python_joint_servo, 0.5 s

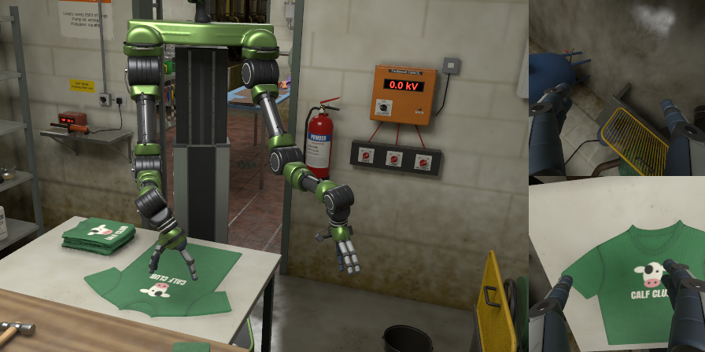R joints -5 21 77 34 -77 120, 629 -110 941, 0 0 -100, -44 -90 0, 126, tips 0 -72 146, 12 71 147, -12 71 147. L joints 18 36 58 -12 -103 -16, 688 440 962, 45 16 -88, -89 3 -45, 126, tips 0 73 146, 12 -71 147, -12 -71 147. Torso joints 749. Base. Camera 2044 -65 1768, -93 15 -33, 15 99 4
right.servo_j([-0.090, 0.374, 1.338, 0.602, -1.345, 2.087])
right.gripper.move(0.126)
right.move_thumb(0.000, -0.072, 0.146)
right.move_index(0.012, 0.071, 0.147)
right.move_middle(-0.012, 0.071, 0.147)
left.servo_j([0.307, 0.625, 1.008, -0.215, -1.801, -0.273])
left.gripper.move(0.126)
left.move_thumb(0.000, 0.073, 0.146)
left.move_index(0.012, -0.071, 0.147)
left.move_middle(-0.012, -0.071, 0.147)
torso.move(0.749)
base.move(0.000, 0.000, 0.000)

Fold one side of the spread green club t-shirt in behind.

right.servo_j([-0.088, 0.375, 1.318, 0.605, -1.331, 2.075])
right.gripper.move(0.083)
right.move_thumb(0.000, -0.049, 0.146)
right.move_index(0.012, 0.048, 0.147)
right.move_middle(-0.012, 0.048, 0.147)
left.servo_j([0.247, 0.535, 1.149, -0.143, -1.840, -0.127])
left.gripper.move(0.084)
left.move_thumb(0.000, 0.050, 0.146)
left.move_index(0.012, -0.049, 0.147)
left.move_middle(-0.012, -0.049, 0.147)
